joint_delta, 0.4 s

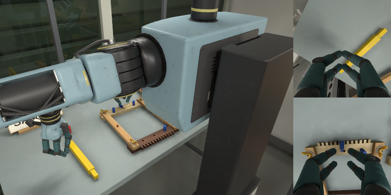R joints 63 15 -80 65 -115 81 -32, 531 -67 74, 0 0 -100, -15 -99 0, 26, tips 19 -21 131, 19 21 130, -19 21 131, -19 -21 131. L joints 72 85 -101 127 -109 68 -5, 335 325 107, 0 -1 -100, 64 -77 1, 0, tips 19 6 131, 19 -7 131, -19 -7 130, -19 6 130. Torso joints 801. Base. Camera -270 458 641, 65 -56 -50, -65 -76 1

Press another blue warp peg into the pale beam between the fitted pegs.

R495497497493496491498499t500500500i500500501m500501500r500499500 Lt500498499i500504499m500503499r500497499 B500500500
